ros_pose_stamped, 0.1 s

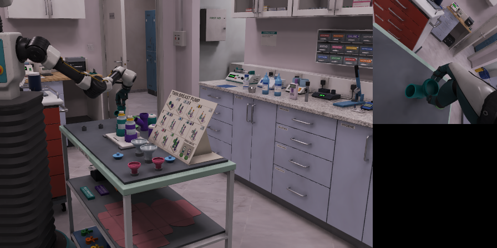R 515 -484 119, 0 0 -100, 84 54 0, 42, tips 14 17 124, 25 73 125, 6 75 126, -9 40 60, -21 39 54. Base. Camera -1793 -867 613, 97 -1 -26, -1 -100 0
pose: {position: {x: 0.5150, y: -0.4835, z: 0.1187}, orientation: {x: 0.481, y: 0.877, z: 0.001, w: 0.001}}
gripper: {position: 0.0422}
thumb: {thumb_x: 0.0143, thumb_y: 0.0170, thumb_z: 0.1244}
index: {index_x: 0.0249, index_y: 0.0732, index_z: 0.1254}
middle: {middle_x: 0.0065, middle_y: 0.0751, middle_z: 0.1255}
ring: {ring_x: -0.0094, ring_y: 0.0398, ring_z: 0.0598}
little: {little_x: -0.0209, little_y: 0.0394, little_z: 0.0537}
base: {forward: 0.0000, left: 0.0000, turn_left: 0.000}

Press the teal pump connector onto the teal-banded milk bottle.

pose: {position: {x: 0.5125, y: -0.4768, z: 0.1375}, orientation: {x: 0.481, y: 0.877, z: 0.001, w: 0.001}}
gripper: {position: 0.0272}
thumb: {thumb_x: 0.0170, thumb_y: 0.0459, thumb_z: 0.1173}
index: {index_x: 0.0227, index_y: 0.0581, index_z: 0.1221}
middle: {middle_x: 0.0060, middle_y: 0.0591, middle_z: 0.1203}
ring: {ring_x: -0.0104, ring_y: 0.0408, ring_z: 0.0568}
little: {little_x: -0.0209, little_y: 0.0404, little_z: 0.0517}
base: {forward: -0.0002, left: 0.0001, turn_left: 0.000}
